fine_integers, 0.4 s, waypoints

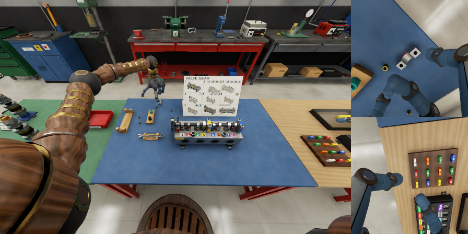R 500 -796 257, 0 0 -100, 74 -67 0, 39, tips 0 -29 179, 145 0 158, 0 29 178, -140 0 163. L 860 285 75, 1 -8 -100, 99 14 0, 80, tips 0 50 179, 140 0 160, 0 -50 179, 26 0 129. Base. Head 10 48. Camera 114 11 697, 65 12 -75, 18 -98 0
50023,-79556,25711,-28696,-12779,7,3898,0,-2921,17889,14533,2,15782,10,2937,17839,-13989,3,16286,86033,28463,7526,20137,23261,-795,8008,0,4978,17921,14024,2,16035,23,-4989,17876,2558,-7,12924,0,0,0,1762,8409

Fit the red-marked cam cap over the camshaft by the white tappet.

50016,-79559,25718,-28624,-12881,-17,3874,0,-2910,17888,14512,2,15800,10,2892,17833,-14550,3,15722,86033,28463,7326,20137,23261,-796,8005,0,4981,17919,14050,2,16010,23,-5001,17870,2672,-6,11937,-26,-2,-4,1756,8409
